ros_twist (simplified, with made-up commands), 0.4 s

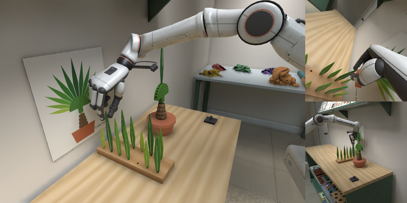R 817 -49 999, 18 9 -98, 39 91 15, 3, tips 22 48 176, 22 84 178, 9 62 106, -14 57 94, -31 55 84. Base. Camera 490 480 1315, 24 -88 -40, -96 -26 -1

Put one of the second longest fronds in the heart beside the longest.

twist: {linear: {x: 0.000, y: 0.002, z: -0.021}, angular: {x: 0.00, y: 0.00, z: 0.00}}
gripper: {position: 0.000}
thumb: {thumb_x: 0.000, thumb_y: 0.007, thumb_z: 0.000}
index: {index_x: 0.003, index_y: -0.015, index_z: 0.000}
middle: {middle_x: 0.000, middle_y: 0.000, middle_z: 0.000}
ring: {ring_x: 0.000, ring_y: 0.000, ring_z: 0.000}
little: {little_x: 0.000, little_y: 0.000, little_z: 0.000}
cmd_vel: {linear: {x: 0.000, y: 0.000}, angular: {z: 0.000}}
